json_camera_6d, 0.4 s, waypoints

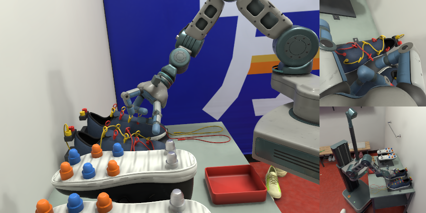R -92 50 780, -60 78 -19, -56 -25 79, 83, tips 0 -126 136, 20 0 125, 0 -24 98, -21 0 124. Base. Camera 433, -7 -94 -34
{"arm": {"position": [-0.092, 0.050, 0.780], "rotation": [-0.566, -0.580, -0.586, -0.562, -0.248, 0.789], "gripper": 0.083, "thumb": [0.000, -0.126, 0.136], "index": [0.020, 0.000, 0.125], "middle": [0.000, -0.024, 0.098], "ring": [-0.021, 0.000, 0.124]}, "base": [0.000, 0.000, 0.000]}

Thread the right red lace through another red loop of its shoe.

{"arm": {"position": [-0.108, 0.073, 0.779], "rotation": [-0.603, -0.572, -0.556, -0.541, -0.219, 0.812], "gripper": 0.084, "thumb": [0.000, -0.127, 0.136], "index": [0.020, 0.000, 0.125], "middle": [0.000, -0.024, 0.098], "ring": [-0.021, 0.000, 0.124]}, "base": [0.000, 0.000, 0.001]}
